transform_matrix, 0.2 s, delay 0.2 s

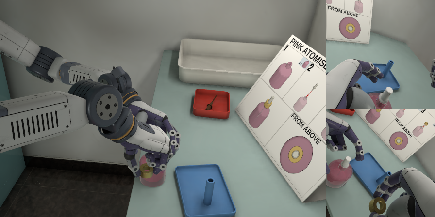R 663 -104 942, 0 0 -100, 84 53 0, 23, tips 15 27 124, 24 64 125, 6 66 125, -10 41 62, -21 40 56. L 667 21 894, 13 -86 -50, -99 -13 -3, 78, tips 15 0 124, 23 -93 125, 7 -93 125, -10 -40 66, -22 -39 60. Camera 729 -658 1449, -6 84 -54, 100 9 4
right matrix: -0.535 0.845 -0.003 0.663 0.845 0.535 -0.001 -0.104 0.001 -0.003 -1.000 0.942; gripper: 0.023; thumb: 0.015 0.027 0.124; index: 0.024 0.064 0.125; middle: 0.006 0.066 0.125; ring: -0.010 0.041 0.062; little: -0.021 0.040 0.056
left matrix: 0.043 -0.991 0.125 0.667 -0.497 -0.130 -0.858 0.021 0.866 -0.026 -0.499 0.894; gripper: 0.078; thumb: 0.015 0.000 0.124; index: 0.023 -0.093 0.125; middle: 0.007 -0.093 0.125; ring: -0.010 -0.040 0.066; little: -0.022 -0.039 0.060

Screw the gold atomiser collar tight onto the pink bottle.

right matrix: -0.535 0.845 -0.004 0.664 0.845 0.535 -0.001 -0.104 0.001 -0.003 -1.000 0.942; gripper: 0.007; thumb: 0.015 0.035 0.123; index: 0.023 0.060 0.124; middle: 0.006 0.063 0.124; ring: -0.010 0.042 0.058; little: -0.021 0.041 0.053
left matrix: 0.058 -0.992 0.116 0.667 -0.470 -0.130 -0.873 0.020 0.881 -0.004 -0.474 0.876; ring: -0.010 -0.040 0.067
